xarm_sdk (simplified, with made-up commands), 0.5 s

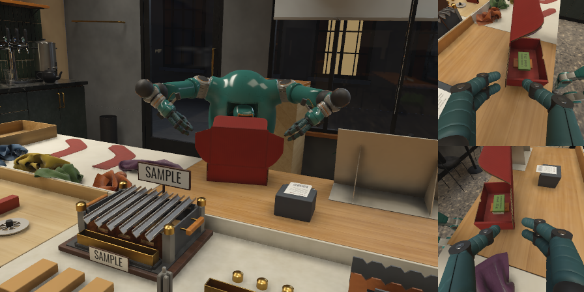R 654 -209 215, 1 76 -65, 100 -1 0, 36, tips 0 -27 145, 12 26 146, -12 26 146. L 662 189 217, -1 -76 -65, -100 1 -1, 36, tips 0 27 145, 12 -26 147, -12 -26 146. Base. Camera 2037 7 530, -96 -6 -26, -8 100 4
right.set_servo_cartesian([654.0, -208.8, 214.9, 180.0, -49.8, 89.2])
right.set_gripper_position(241)
right.move_thumb(0.0, -26.9, 145.1)
right.move_index(11.5, 25.8, 146.1)
right.move_middle(-11.5, 26.1, 146.4)
left.set_servo_cartesian([662.1, 188.7, 216.7, -179.5, -49.7, -91.0])
left.set_gripper_position(243)
left.move_thumb(0.0, 27.5, 145.1)
left.move_index(11.5, -25.8, 146.7)
left.move_middle(-11.5, -25.7, 146.4)
base.move(0.0, 0.0, 0.0)

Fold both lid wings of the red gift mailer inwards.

right.set_servo_cartesian([665.0, -169.0, 185.1, 180.7, -49.6, 87.3])
right.set_gripper_position(164)
right.move_thumb(0.0, -20.8, 145.0)
right.move_index(11.5, 19.8, 146.0)
right.move_middle(-11.5, 18.6, 146.4)
left.set_servo_cartesian([670.4, 156.8, 187.6, -180.4, -50.1, -91.9])
left.set_gripper_position(162)
left.move_thumb(0.0, 21.3, 145.0)
left.move_index(11.5, -18.1, 146.7)
left.move_middle(-11.5, -18.1, 146.4)
base.move(0.0, 0.1, 0.0)
